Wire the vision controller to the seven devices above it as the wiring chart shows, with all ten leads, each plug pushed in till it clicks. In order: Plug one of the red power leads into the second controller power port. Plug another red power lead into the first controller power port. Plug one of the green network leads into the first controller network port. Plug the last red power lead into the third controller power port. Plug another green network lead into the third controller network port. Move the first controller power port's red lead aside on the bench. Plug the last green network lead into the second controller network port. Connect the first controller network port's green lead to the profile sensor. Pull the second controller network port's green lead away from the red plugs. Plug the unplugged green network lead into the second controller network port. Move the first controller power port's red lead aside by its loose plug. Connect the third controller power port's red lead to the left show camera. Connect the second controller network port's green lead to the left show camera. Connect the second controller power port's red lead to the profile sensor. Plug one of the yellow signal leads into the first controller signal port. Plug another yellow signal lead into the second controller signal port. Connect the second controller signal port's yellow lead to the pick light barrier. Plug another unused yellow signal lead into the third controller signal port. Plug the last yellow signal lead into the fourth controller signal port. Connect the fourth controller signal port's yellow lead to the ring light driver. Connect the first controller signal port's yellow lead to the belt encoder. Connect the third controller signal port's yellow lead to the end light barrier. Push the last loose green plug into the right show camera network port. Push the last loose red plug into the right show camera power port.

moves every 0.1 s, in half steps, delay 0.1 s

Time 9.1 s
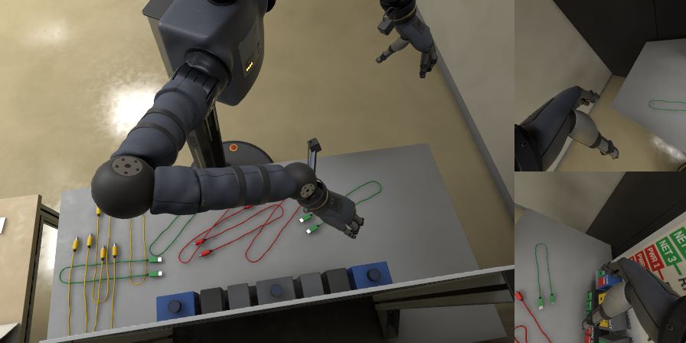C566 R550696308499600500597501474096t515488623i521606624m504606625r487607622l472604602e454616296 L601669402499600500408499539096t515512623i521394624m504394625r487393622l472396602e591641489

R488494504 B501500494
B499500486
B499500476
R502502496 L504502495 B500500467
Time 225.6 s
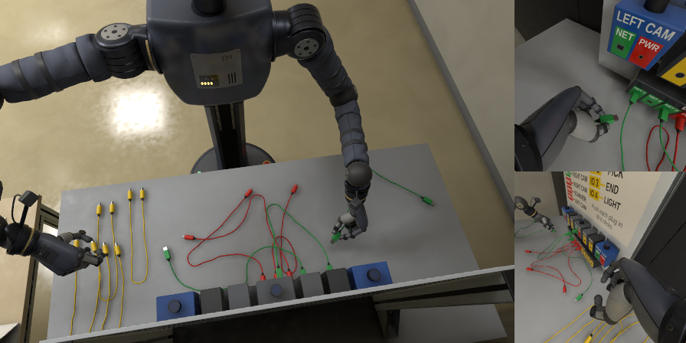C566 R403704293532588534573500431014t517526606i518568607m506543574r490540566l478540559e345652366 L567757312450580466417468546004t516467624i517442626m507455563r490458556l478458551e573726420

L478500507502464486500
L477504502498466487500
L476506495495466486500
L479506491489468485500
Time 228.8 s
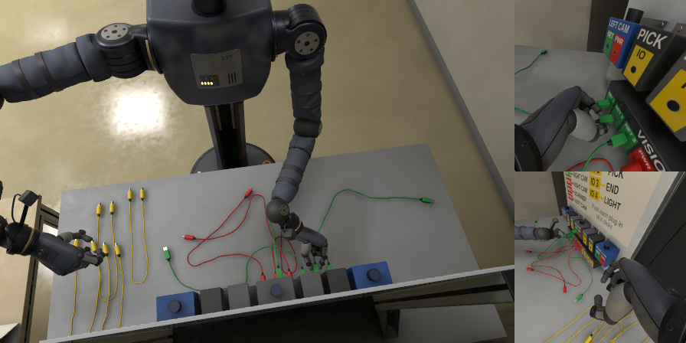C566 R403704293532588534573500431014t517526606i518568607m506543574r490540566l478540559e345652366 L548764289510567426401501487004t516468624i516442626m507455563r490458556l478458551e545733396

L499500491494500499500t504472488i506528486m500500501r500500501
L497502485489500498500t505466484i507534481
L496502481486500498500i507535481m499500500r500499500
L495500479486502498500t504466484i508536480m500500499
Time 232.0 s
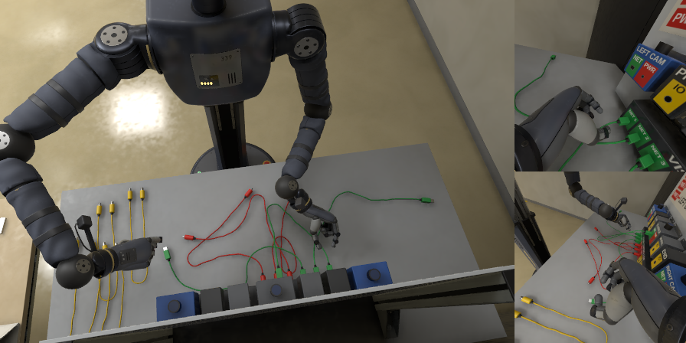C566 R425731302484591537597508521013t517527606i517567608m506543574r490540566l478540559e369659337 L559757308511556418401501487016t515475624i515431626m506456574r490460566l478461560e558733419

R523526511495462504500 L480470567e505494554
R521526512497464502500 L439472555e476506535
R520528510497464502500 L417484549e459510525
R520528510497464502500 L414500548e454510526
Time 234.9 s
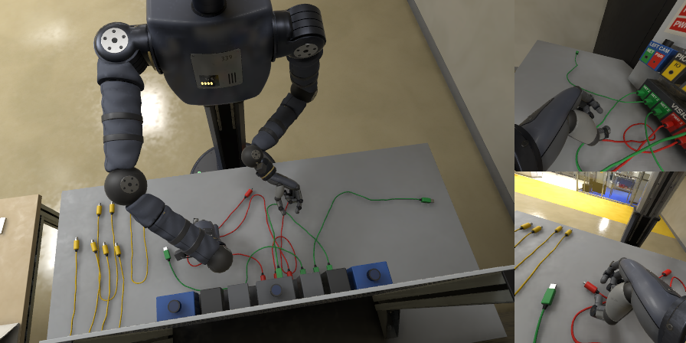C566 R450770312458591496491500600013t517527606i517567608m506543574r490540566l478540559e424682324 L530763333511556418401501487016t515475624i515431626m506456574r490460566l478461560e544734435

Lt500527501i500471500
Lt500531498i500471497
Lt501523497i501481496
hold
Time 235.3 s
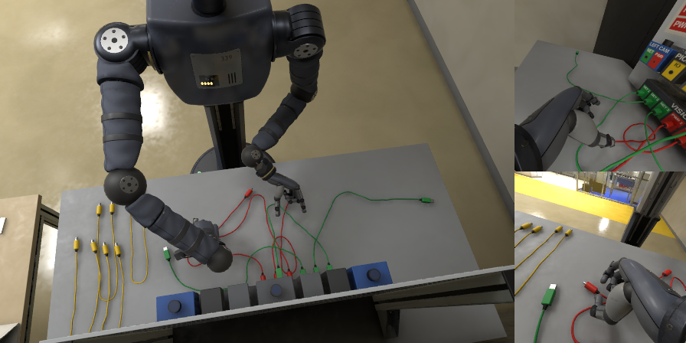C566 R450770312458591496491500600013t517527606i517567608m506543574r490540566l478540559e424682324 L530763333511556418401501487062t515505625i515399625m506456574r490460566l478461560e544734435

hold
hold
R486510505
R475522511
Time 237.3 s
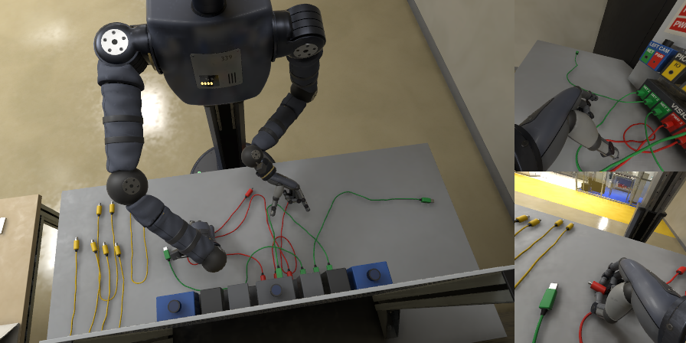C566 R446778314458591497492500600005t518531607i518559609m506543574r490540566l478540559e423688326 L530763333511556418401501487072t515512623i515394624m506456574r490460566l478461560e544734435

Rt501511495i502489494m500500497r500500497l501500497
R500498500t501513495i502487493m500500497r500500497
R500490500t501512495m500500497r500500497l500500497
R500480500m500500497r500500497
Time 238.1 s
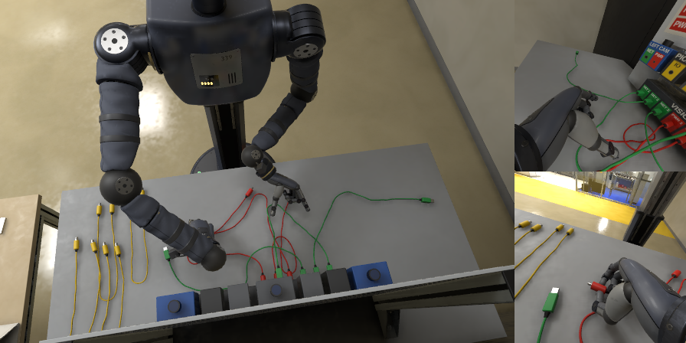C566 R446771314458591496491500600002t517534606i518558608m506543567r490540560l479540554e419681323 L530763333511556418401501487072t515512623i515394624m506456574r490460566l478461560e544734435

R498476501
Rm500500497l500500498
R500500500501500502500m500501498r499501499l500501498
hold
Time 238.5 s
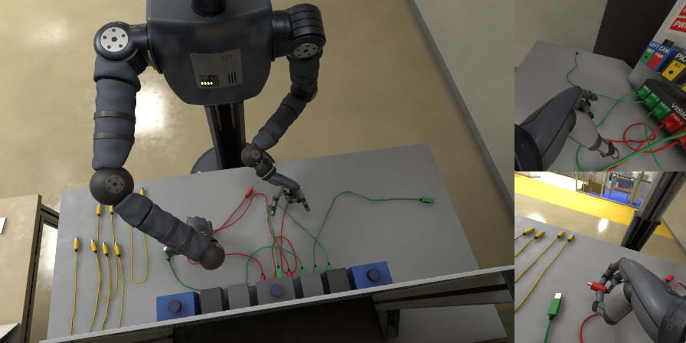C566 R446766314458591497492500600002t517534606i518558608m506543564r490541557l479541552e418679323 L530763333511556418401501487072t515512623i515394624m506456574r490460566l478461560e544734435

hold
R488482504500514500500m500501499r500501499 L503472500t500496501i500502500
R476464508500528500500 L503446500500502500500t500485502i500510502
R470456510500534500500 L498446501500516497500t500484499i500512501
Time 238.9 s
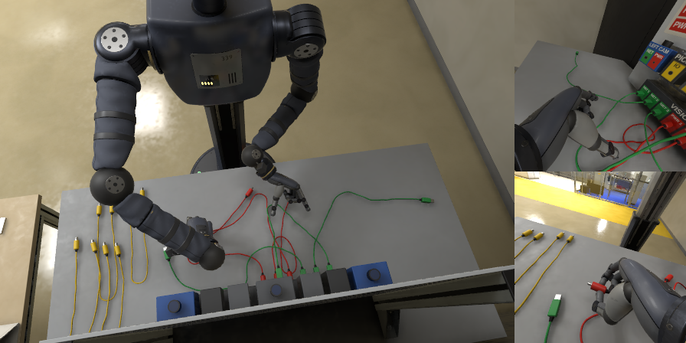C566 R445765314457590499496499600003t517534606i518558608m506545563r490542557l478542551e416678323 L531761333511556418401501487071t515512623i515395624m506456574r490460566l478461560e545734435

R470456510500536500500 L492458503499530496500t500486496i500515495
R471456508500538500500e434466504 L492474503496536495500t500490490i500513491e567482513
R473456510500536500500 L491486501496536495500t500489484i500513483e570478508
R472456513500536500500 L490494500498538497500t501490487i501511488
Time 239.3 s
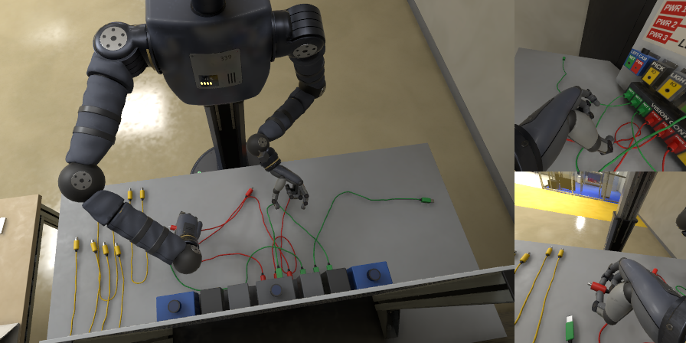C566 R438754317459591511526500597003t517534606i518558608m506545562r490542556l478542551e398670323 L529751333495555417401504509039t516490617i515416618m506456574r490460566l478461560e558730438

R472458516500536500500 L487496499498538497500t500488492i501510493
R471460518500536500500 L486498501498538494500t501490497i502510498
R473464520502536499500 L487498502498538494500t501495499i501506499
R477466522502536499500 L490498503496538495500t500499500i500505500
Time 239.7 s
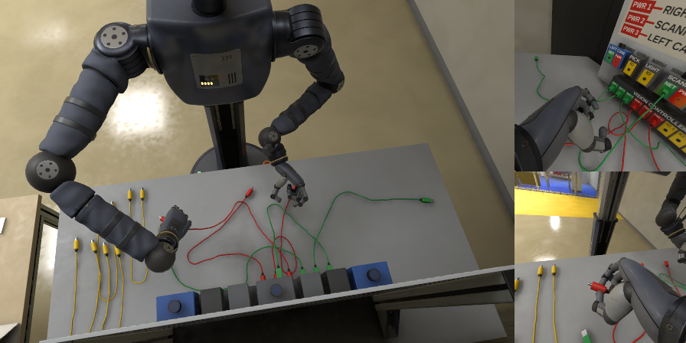C566 R432745321464591521551500586003t517534606i518558608m506545562r490542556l478542551e383665329 L525750334473554421407508537019t517477606i517430608m506456574r490460566l478461560e572723439

R481466524501538502500 L490500503498538497500i500502500e565462487
R480466527501536502500 L490500503499538496500e563460484
R478468528500536500500 L488498504498538494500t500497500i500501500e555460484
R478470531500536500500 L488498504498538494500t500498499i500503499l500500499e550458483
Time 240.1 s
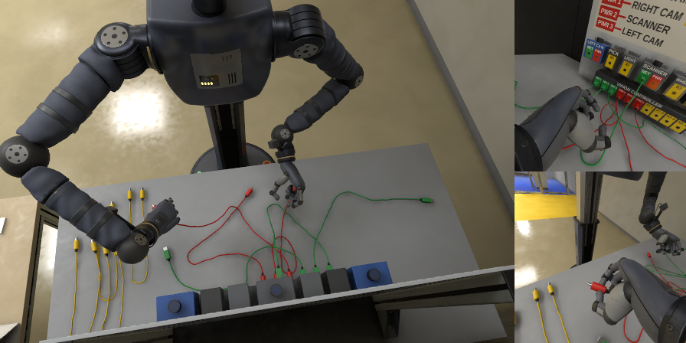C566 R428738326470591530570500571003t517534606i518558608m506545562r490542556l478542551e372662335 L522750334455554429420511559017t516477607i517433608m506456574r490460566l478461560e582717437

R478470531502536499500 L488500504498538494500t501492498i501508497m500500498r500500498l501500498e547460483
R481470531500536500500 L489500505498538494500t500498499i500502499m500500499r501500500l501500500e543460481
R482472533500536500500 L489500505498538494500t501499501i500497501m500500501r500500501
R482472533502536499500 L491498504498538494500l500500501
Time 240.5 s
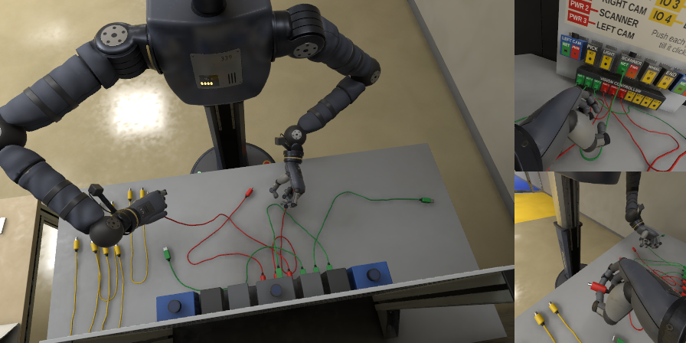C566 R424732333479591537587500549003t517534606i518558608m506545562r490542556l478542551e359658346 L519750336439556443441516579009t517471605i518438606m506457573r490460565l479461559e592709433

R481472531502536499500 L489498505498536494500m500500501
R481472531500536500500 L489498505498536494500
R482474530500534500500 L488500504500538493500
R490482520500520500500 L489500505499538491500
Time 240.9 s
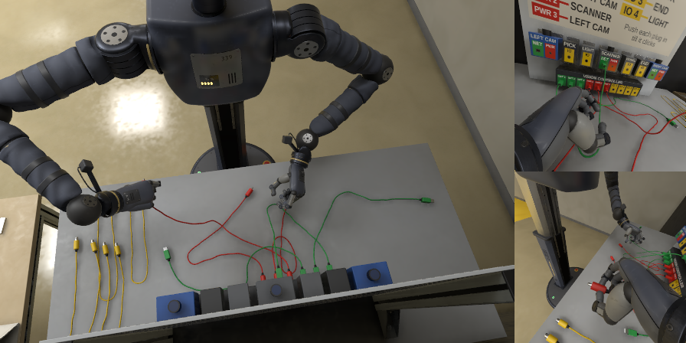C566 R420725341492591541598500520003t517534606i518558608m506545562r490542556l478542551e346656366 L515750338428559464470520593012t518472607i518433608m506457574r490460566l479461560e599700427

L491498504497536492500
L490500503497536492500
L490500503497538492500
L488498504497538492500
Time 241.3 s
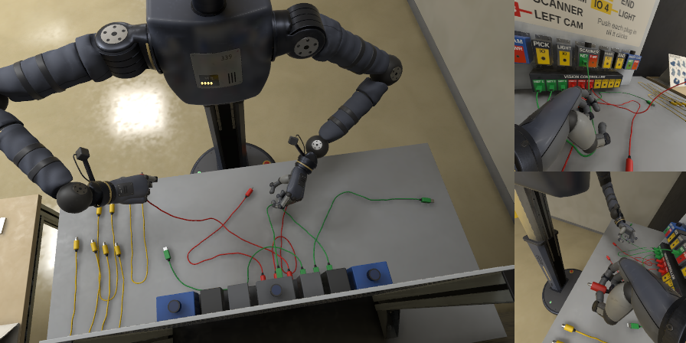C566 R419723343494591542599500514003t517534606i518558608m506545562r490542556l478542551e345656368 L513750340424563484498523597013t518472607i518433608m506457574r490460566l479461560e603696421

L488498507497536492500
L488498507496536491500
L488500507496538491500e503490460
L488500504497538492500
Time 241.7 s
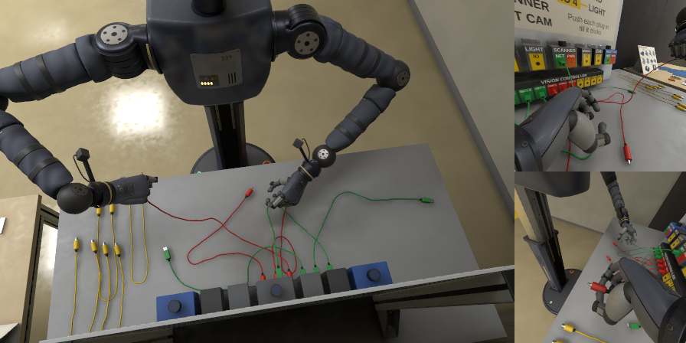C566 R419723343494591542599500514003t517534606i518558608m506545562r490542556l478542551e345656368 L510750342426567501524525594013t518472607i518433608m506457574r490460566l479461560e604693414

L486500505497536492500
L486500505494536492500
L486500508494536492500
L486500508495538494500
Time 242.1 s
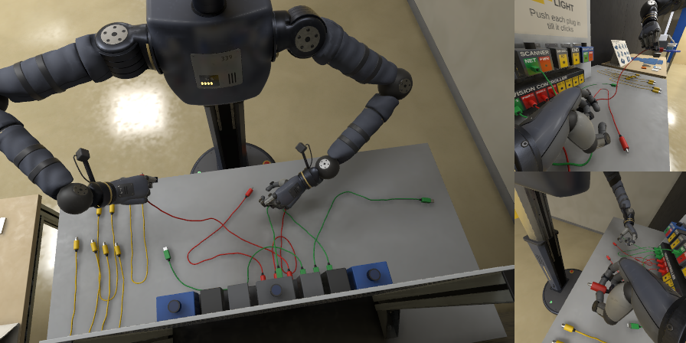C566 R419723343494591542599500514003t517534606i518558608m506545562r490542556l478542551e345656368 L508751343433572519550526582013t518472607i518433608m506457574r490460566l479461560e603693406

L486500505496538491500
L484500505496536491500
L484500505495536494500
L485502506495538494500
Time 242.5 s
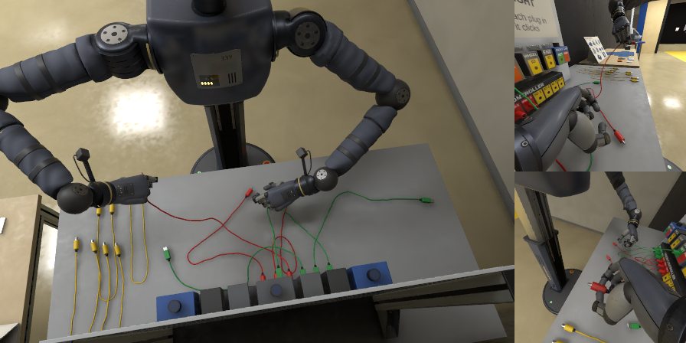C566 R419723343494591542599500514003t517534606i518558608m506545562r490542556l478542551e345656368 L504751346447577535575524561013t518472607i518433608m506457574r490460566l479461560e600695395

L484502505494536492500
L484504505494536492500
L482504506495538494500
L481504504495538494500
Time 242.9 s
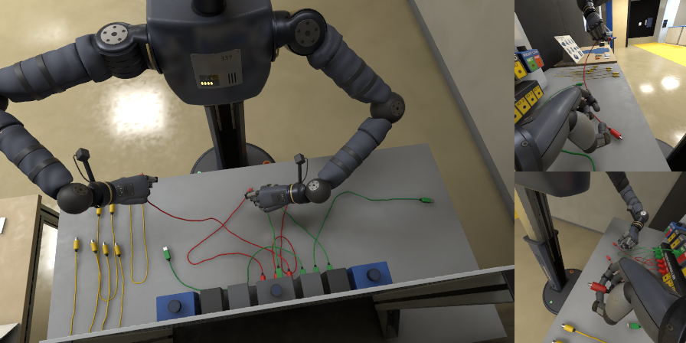C566 R419723343494591542599500514003t517534606i518558608m506545562r490542556l478542551e345656368 L501752347463581545591522536013t518472607i518433608m506457574r490460566l479461560e594697385

L482506503494536492500
L484508502494536492500
L484510502494536492500
L484512499494536492500
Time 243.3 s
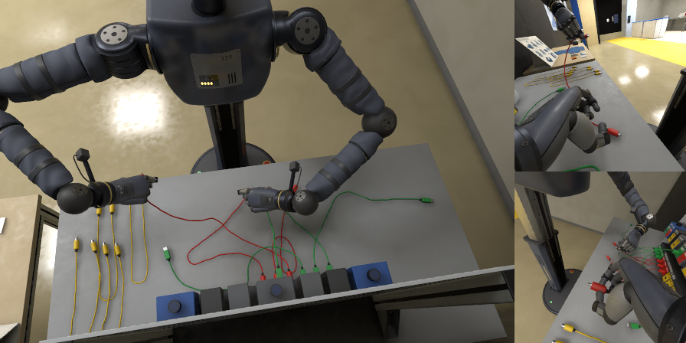C566 R419723343494591542599500514003t517534606i518558608m506545562r490542556l478542551e345656368 L498754348481585549598517508013t518472607i518433608m506457574r490460566l479461560e586699374

L486512498494538492500
L486512495494536492500
L486514495494536492500
L489514495494536492500
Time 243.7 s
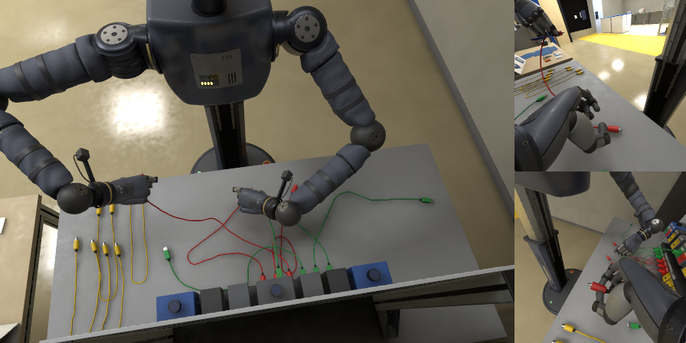C566 R419723343494591542599500514003t517534606i518558608m506545562r490542556l478542551e345656368 L496757347497587548598512484013t518472607i518433608m506457574r490460566l479461560e579699366

L490514497492536493500
L490516497492536493500
L490520500492536493500
L492528503491532494500
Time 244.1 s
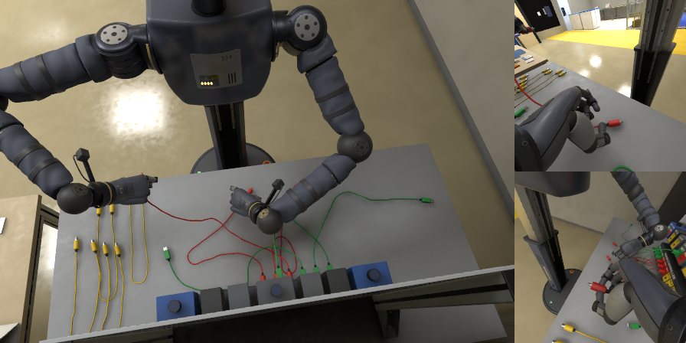C566 R419723343494591542599500514003t517534606i518558608m506545562r490542556l478542551e345656368 L494761346517590541588504454013t518472607i518433608m506457574r490460566l479461560e565699356

L493536508492526496500
L497536512496514498500
L501530512
R501500502 L503518508500500500500
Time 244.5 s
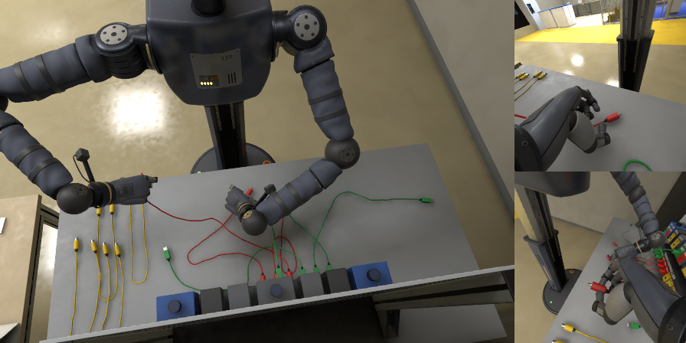C566 R419723343494591542599500514003t517534606i518558608m506545562r490542556l478542551e345656368 L494768348525591534580500440013t518472607i518433608m506457574r490460566l479461560e561701355

hold
hold
hold
hold
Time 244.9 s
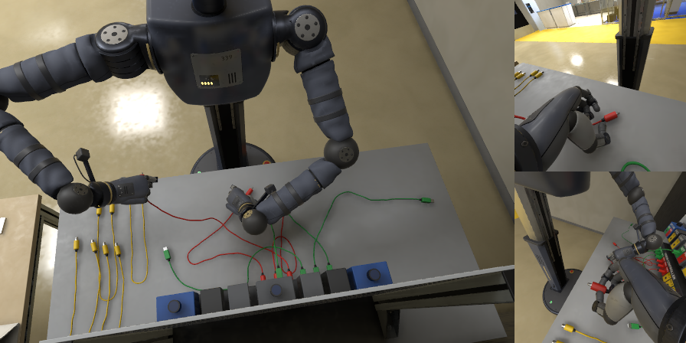C566 R419723343494591542599500514003t517534606i518558609m506545562r490542556l478542551e345656368 L494770348525591534580500440013t518472607i518433608m506457574r490460566l479461560e560701356

L503510515500498500500
Rt502510495i503486491r500501500 L506522528500494500500
L506530525500494500500
L503532515500496500500
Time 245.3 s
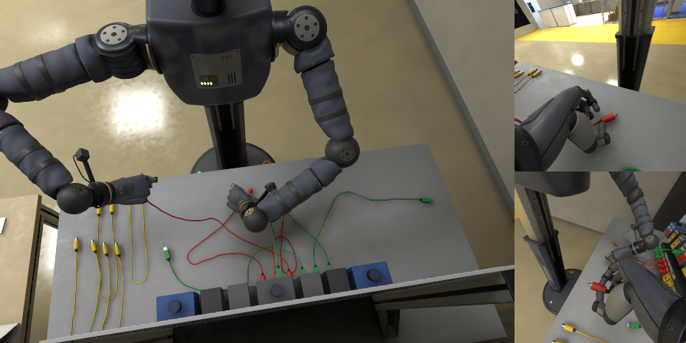C566 R419723343494591542599500514003t517534606i518558608m506545562r490543556l478542551e345656368 L495773352525591535582500442013t518472607i518433608m506457574r490460566l479461560e562703358

L502530506
L498520501
L500510500
L500504500
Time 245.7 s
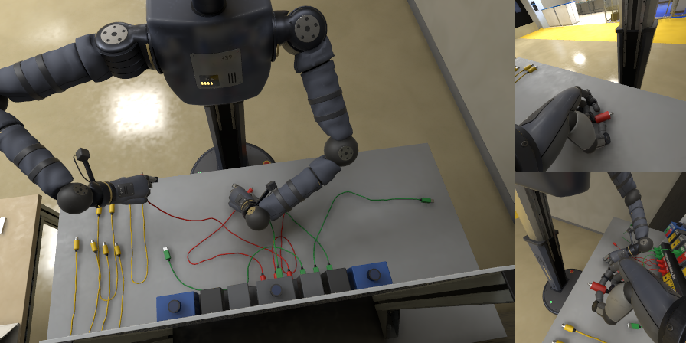C566 R419723343494591542599500514003t518534606i518558608m506545562r490543556l478542551e345656368 L495778353524590535582500443013t518472607i518433608m506457574r490460566l479461560e561705359

hold
Lt500496500i500504500
Lt500495500i500505500
Li500505500
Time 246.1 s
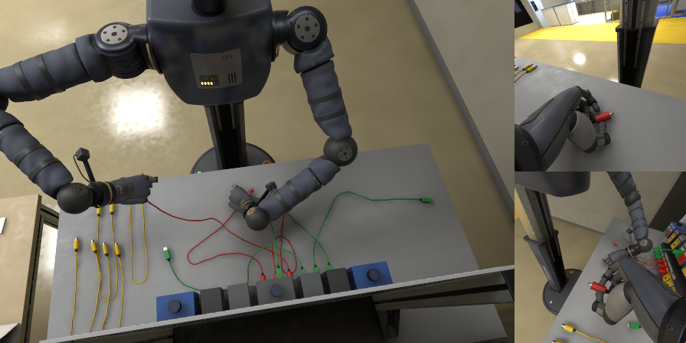C566 R419723343494591542599500514003t518534606i518558608m506545562r490543556l478542551e345656368 L495779353524591535582500443011t518472607i518434608m506457574r490460566l479461560e561705359

Li501505500
Li501505500
Lt499503500i500501500
Lt500498498i500503498m500500499r500500499l500500499
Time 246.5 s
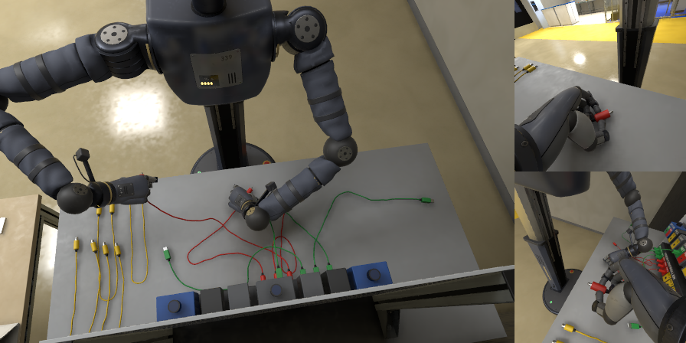C566 R419723343494591542599500514003t518534606i518558608m506545562r490543556l478542551e345656368 L495779353524591535582500443005t518468607i518440608m506457574r490460566l479461560e561705359

Lt501492495i501507495m500500497r500500497l500500497
L500498500t501488494i502510494l501500497
L500492500t501494497i501506497m500500497r500500497
L500484500t500496499i500504499m500500497r500500497l501499497
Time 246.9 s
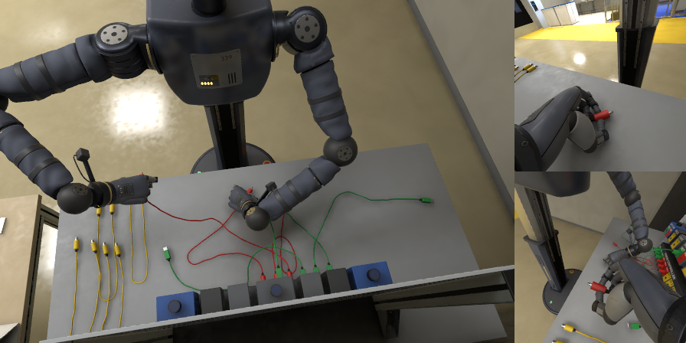C566 R419723343494591542599500514003t518534606i518558608m506545562r490543556l478542551e345656368 L495778353524590535582500443003t518466605i519441606m506457572r490460564l479461557e562705359

L500474500m500500497
L501464502i501505499m500500497r500500497l500500498
L501456502m500500497r500500497l500500498
L500454500
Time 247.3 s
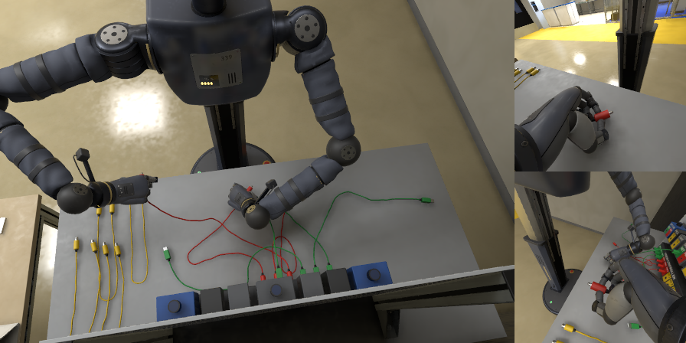C566 R419723343494591542599500514003t518534606i518558608m506545562r490543556l478542551e345656368 L495772353524591535582500443003t518467606i518441608m506457568r490460560l479460554e564702358

L500470500t501496498m500500497r500499498l500499498
L500488500
hold
Li501505497m500499498r500499499l500499499
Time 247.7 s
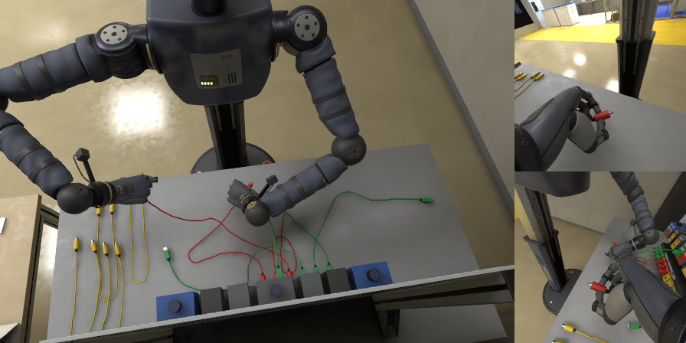C566 R419723343494591542599500514003t518534606i518558608m506545562r490543556l478542551e345656368 L495766353524591535582500443003t518467606i519441608m506457564r490459558l479459552e566700358

L502500499
L513490491498504501500
L524478482497510500500m500499500r499499499
L530472480493522498500
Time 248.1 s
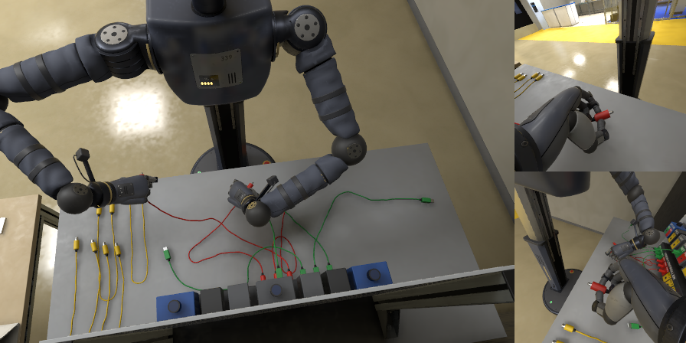C566 R419723343494591542599500514003t518534606i518558608m506545562r490543556l478542551e345656368 L496766352524591534582500442004t518467606i519441607m506456563r490459557l478458551e566700358

L532472479490532497500
L530474480490536497500
L529474482490538497500
L530476483490538497500
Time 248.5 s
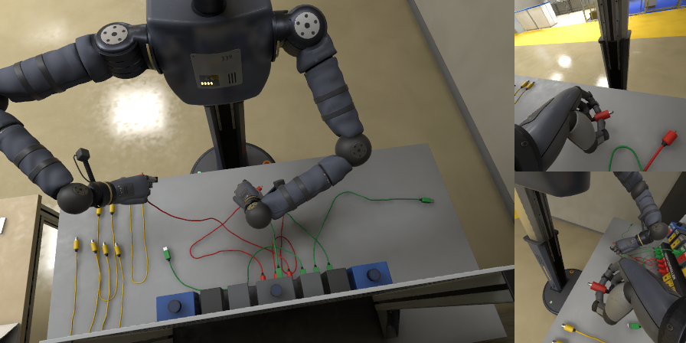C566 R419723343494591542599500514003t518534606i518558608m506545562r490543556l478542551e345656368 L504759347533592520565494424004t518467606i519441607m506455563r490458556l478458551e567693353

L530476483490536497500
L530478480490536497500
L530478480490536497500
L532480479490536497500
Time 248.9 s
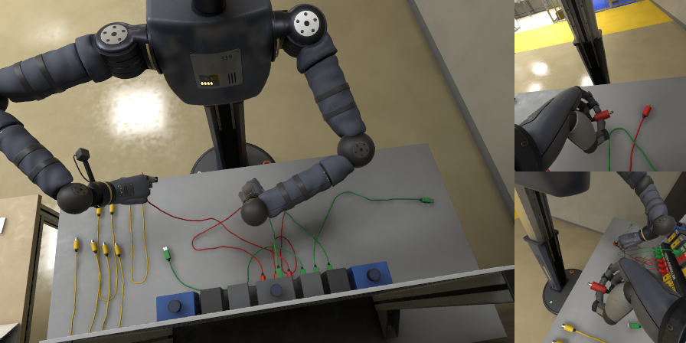C566 R419723343494591542599500514003t518534606i518558608m506545562r490543556l478542551e345656368 L511754342538593503541486410004t518467606i519441607m506455563r490458556l478458551e567687350

L535482480490538497500
L535484480490538497500
L535484477490536497500
L538486477490536497500
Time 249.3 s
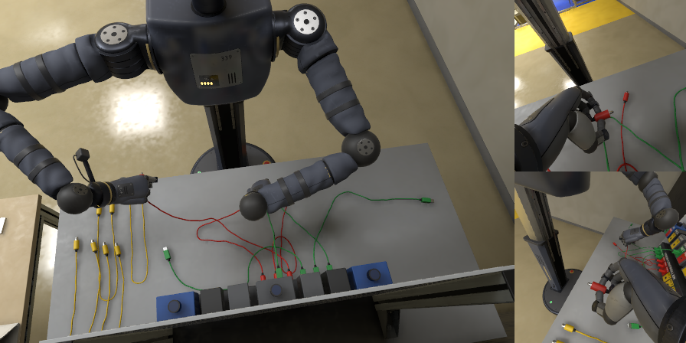C566 R419723343494591542599500514003t518534606i518558608m506545562r490543556l478542551e345656368 L518750337538591485514479403004t518467606i519441607m506455563r490458556l478458551e569681349

L539486476490536497500
L538488474490536497500
L540488473489536498500
L542490472490536500500
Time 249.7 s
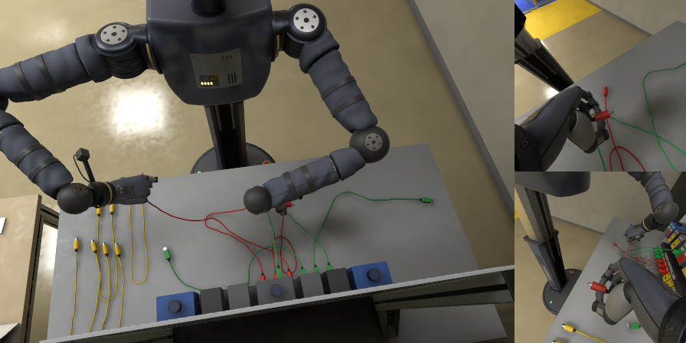C566 R419723343494591542599500514003t518534606i518558608m506545562r490543556l478542551e345656368 L527747330533589468486471405004t518467606i519441607m506455563r490458556l478458551e574676350

L543490474490536500500
L543490474489536498500
L543490471488536501500
L543490471488536501500
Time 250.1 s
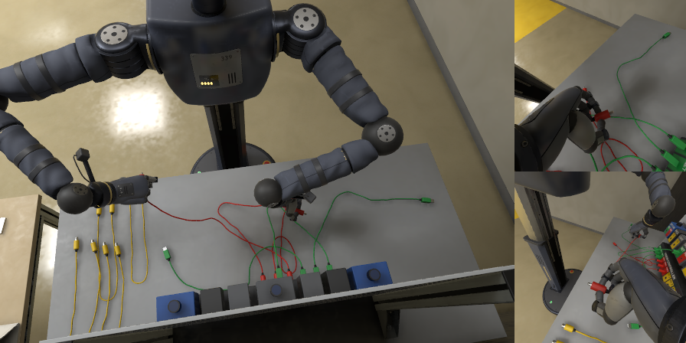C566 R419723343494591542599500514003t518534606i518558608m506545562r490543556l478542551e345656368 L536745323522586453461464415004t518467606i519441607m506455563r490458556l478458551e581671353

L544490473490536503500
Rt501510496 L545488470490536503500
L546488471491536504500
L544486473492536506500
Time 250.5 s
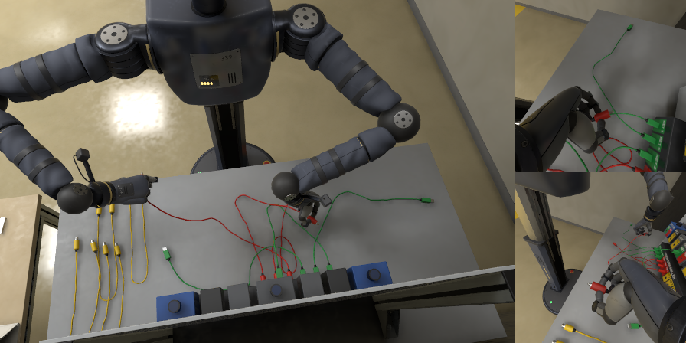C566 R419723343494591542599500514003t518534606i518558608m506545562r490543556l478542551e345656368 L545742316505582443440457433004t518467606i519441607m506455563r490458556l478458551e591665361

L544486473492538506500
L543484471492538506500
L542482472495536506500
L542480472495536506500
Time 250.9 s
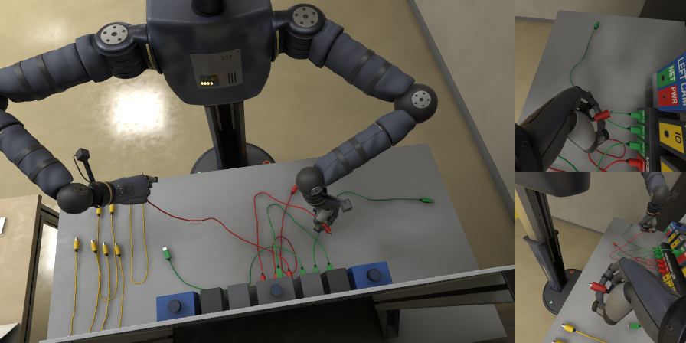C566 R419723343494591542599500514003t517534606i518558608m506545562r490543556l478542551e345656368 L552740310487579440427451452004t518467606i519441607m506455563r490458556l478458551e598662369

L543482471496536508500
L545482467496538508500
L545486460496536508500
L539502452499526506500
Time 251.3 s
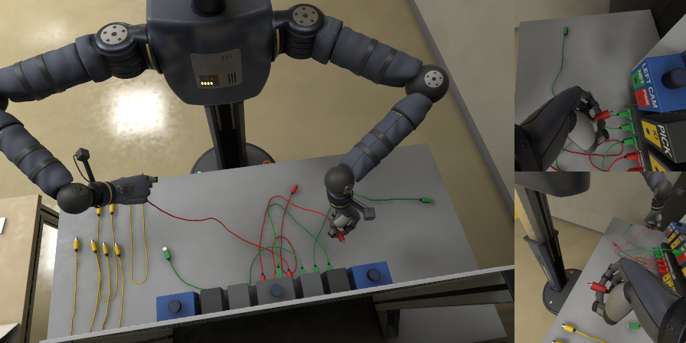C566 R419723343494591542599500514003t517534606i518558608m506545562r490543556l478542551e345656368 L561735304466575444420445475004t518467606i519441607m506455563r490458556l478458551e605659380

L530516446500514503500e490498480
L516524454t501496498i500506497r500499499
L508520470t502494498i501507497
L501512487500500500500t501493497i501508496
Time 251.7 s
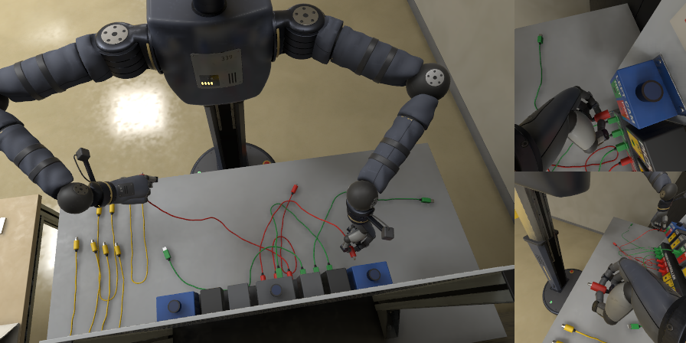C566 R419723343494591542599500514003t517534606i518558608m506545562r490543556l478542551e345656368 L567738293457574448419443486004t518467606i518441607m506455563r490458556l478458551e604658378

Lt501496498i501505498
hold
hold
L500502500494506499500t500496498
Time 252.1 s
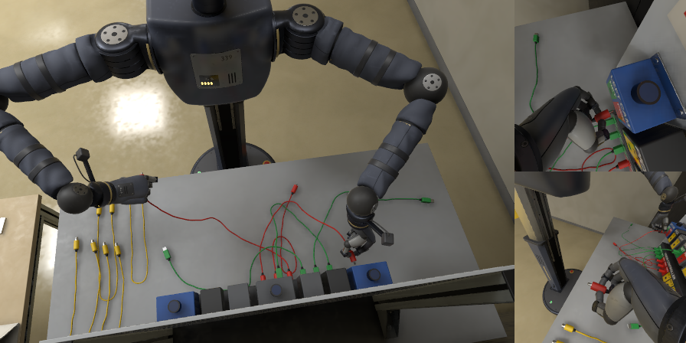C566 R419723343494591542599500514003t517534606i518558608m506545562r490543556l478542551e345656368 L568739292457574448419443486004t519467606i518441607m506455563r490457556l478458551e603659377

L499502498492512499500
L502502496494508499500
L502500493497502500500
L501500492
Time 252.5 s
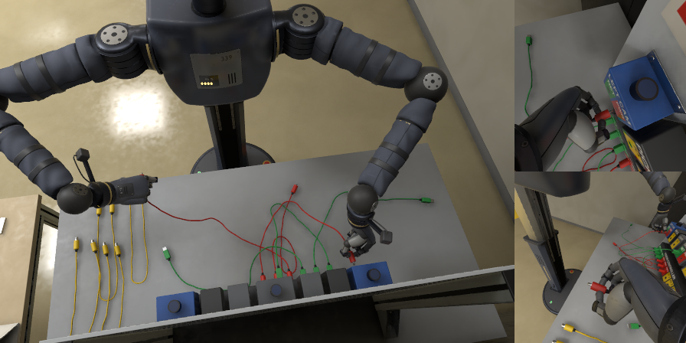C566 R419723343494591542599500514003t517534606i518558608m506545562r490543556l478542551e345656368 L568740291454572448418443493004t519467606i518441607m506455563r490457556l478458551e604660378

L500500490
L502498489
L501498492
L502498493t501495498
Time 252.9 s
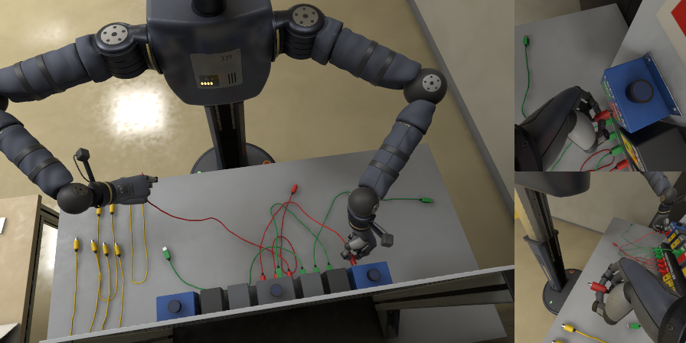C566 R419723343494591542599500514003t517534606i518558608m506545562r490543556l478542551e345656368 L568740289454572448418443493004t519467606i518441607m506455563r490457556l478458551e603660377

L501500494t501494497i501506496
Lt501493497i501508496
Lt501491496
Lt502490495i502509495
